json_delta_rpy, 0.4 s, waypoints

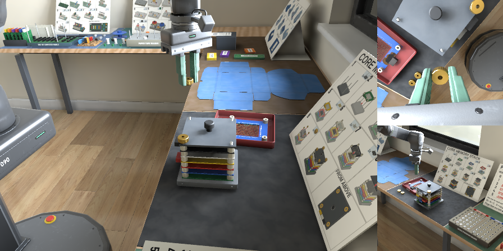R 589 144 972, 0 0 -100, -65 -76 0, 23. Base. Camera 789 -516 1241, -26 83 -50, 96 27 -4

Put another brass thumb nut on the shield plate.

{"arm": {"position": {"x": 2.2, "y": -7.7, "z": -38.0}, "rotation": {"roll": -0.2, "pitch": -0.1, "yaw": 43.4}, "grip": 0.00}, "base": {"forward": -1.0, "left": 0.0, "turn_left": 0.0}}
